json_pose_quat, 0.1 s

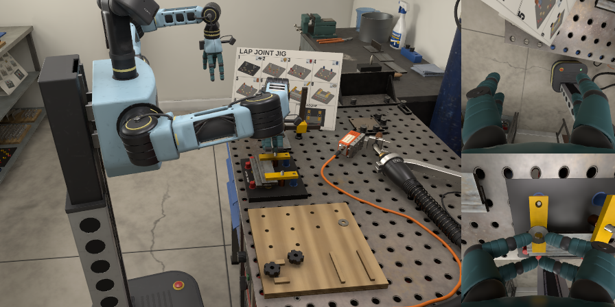R 471 -3 73, -6 1 -100, -18 -98 0, 15, tips 19 -15 109, 19 16 109, -19 8 106, -19 -8 105. L 387 418 207, 0 0 -100, 0 -100 0, 112, tips 19 66 131, 19 -66 131, -19 -66 131, -19 66 131. Base. Camera 47 -1071 777, 22 82 -53, 96 -27 -1
{"right": {"position": [0.471, -0.003, 0.073], "rotation": [0.002, -0.996, 0.090, 0.028], "gripper": 0.015, "thumb": [0.019, -0.015, 0.109], "index": [0.019, 0.016, 0.109], "middle": [-0.019, 0.008, 0.106], "ring": [-0.019, -0.008, 0.105]}, "left": {"position": [0.387, 0.418, 0.207], "rotation": [0.001, 1.000, 0.000, -0.001], "gripper": 0.112, "thumb": [0.019, 0.066, 0.131], "index": [0.019, -0.066, 0.131], "middle": [-0.019, -0.066, 0.131], "ring": [-0.019, 0.066, 0.131]}, "base": [0.000, 0.000, 0.000]}

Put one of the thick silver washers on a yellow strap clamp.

{"right": {"position": [0.471, -0.003, 0.067], "rotation": [0.004, -0.996, 0.090, 0.021], "gripper": 0.000, "thumb": [0.019, -0.011, 0.106], "index": [0.019, 0.008, 0.104], "middle": [-0.019, 0.009, 0.106]}, "left": {"rotation": [0.000, 1.000, 0.000, 0.000]}}
